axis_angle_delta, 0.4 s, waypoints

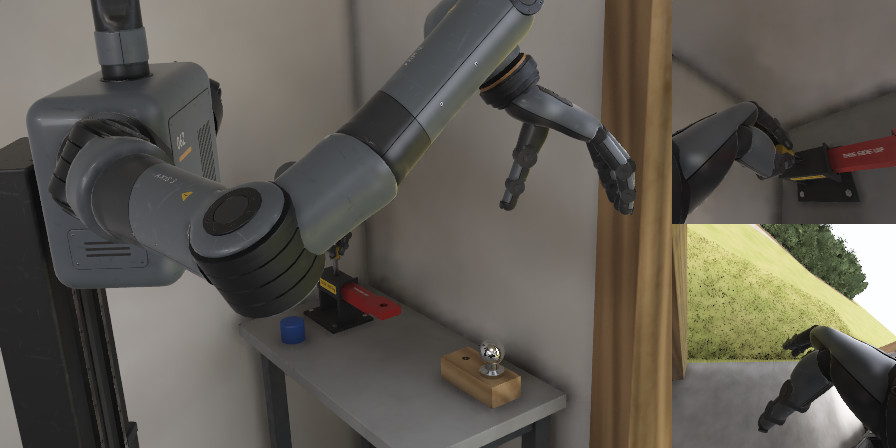R 583 -161 1413, 0 0 -100, 100 0 0, 96, tips 17 -13 122, 29 106 123, 6 107 125, -18 107 121. L 231 682 1031, -1 6 -100, -53 -85 -4, 8, tips 16 -34 123, 24 -55 123, 6 -64 125, -14 -43 56. Base. Camera 428 -1072 1713, -10 94 -33, 99 9 -7

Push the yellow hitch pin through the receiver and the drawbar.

right position: -0.1 0.0 0.0
left position: 0.0 0.0 -3.4; gripper: 0.0; thumb: 0.6 -3.8 -2.0; index: -0.1 1.4 -0.6; middle: 0.0 2.7 -1.6; ring: 0.0 0.0 0.0
base: 0.0 0.0 0.0
